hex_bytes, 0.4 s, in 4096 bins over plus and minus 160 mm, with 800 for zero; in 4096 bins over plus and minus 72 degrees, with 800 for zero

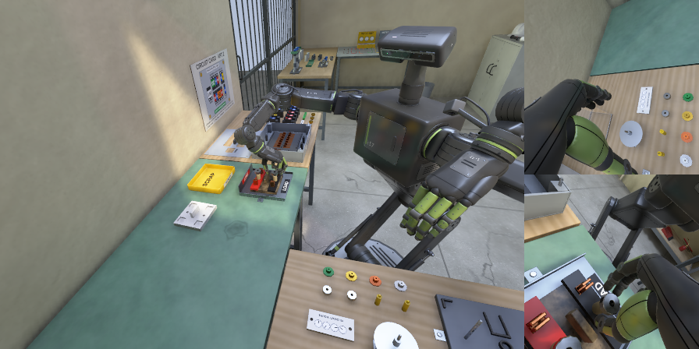R 1 610 877, -1 100 -1, 99 1 11, 34, tips 16 22 124, 24 72 125, 6 72 125, -10 42 59, -22 41 53. L 296 365 342, 0 100 0, 93 0 36, 96, tips 15 12 123, 21 -106 124, 4 -106 125, -13 -107 122, -28 -104 102. Base. Camera 1537, -5 58 81, 100 8 0

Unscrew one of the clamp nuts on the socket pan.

8178037F8808808D13A0B8008008008008008008007ED7FB8027F58388047F38378048027FE800800800000800800800800800800800800800800800800800800800800800800
